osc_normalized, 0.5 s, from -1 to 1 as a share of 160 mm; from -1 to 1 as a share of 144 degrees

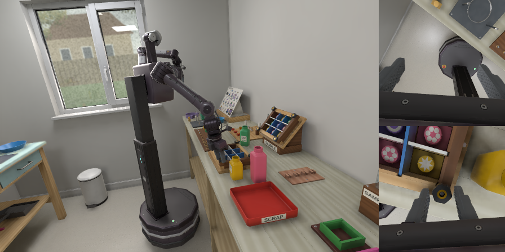R 17 -649 76, 20 -4 -98, -18 -98 0, 37. L 443 255 406, 0 0 -100, 0 -100 0, 110. Base. Camera -641 -1281 552, 57 76 -30, 78 -62 -10

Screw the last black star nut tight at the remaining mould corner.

[0.010, -0.007, 0.006, -0.004, 0.054, 0.171, 0.33, -0.002, 0.000, 0.001, 0.000, 0.000, 0.000, -1.00, 0.000, 0.000, 0.000]
